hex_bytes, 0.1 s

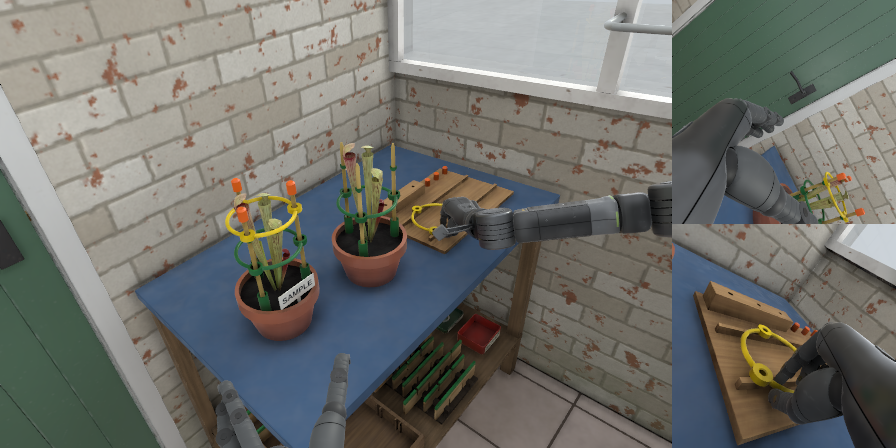R 208 648 890, -14 88 45, -13 -47 87, 0, tips 15 37 125, 16 58 126, 6 44 74, -10 41 66, -21 39 60. L -85 375 280, -18 -8 98, 98 -10 17, 96, tips 15 12 123, 21 -106 124, 4 -106 125, -13 -107 122, -28 -104 102. Base. Camera 679, -5 56 82, 100 9 0

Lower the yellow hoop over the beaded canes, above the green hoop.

800800800800800800FF78007E37F57F481E7F6800800800800800800800800800800800800800800800000800800800800800800800800800800800800800800800800800800
